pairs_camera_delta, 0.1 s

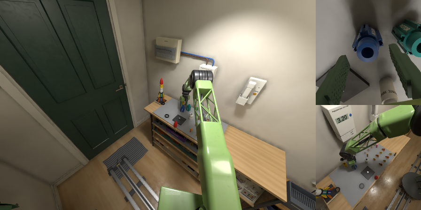R 316 5 1301, 0 78 63, 94 -22 27, 63. Base. Camera 931, 0 -78 -63

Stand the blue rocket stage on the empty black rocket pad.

position x=-2 y=+14 z=+15 rotation rx=+0.1 ry=+0.0 rz=+0.0
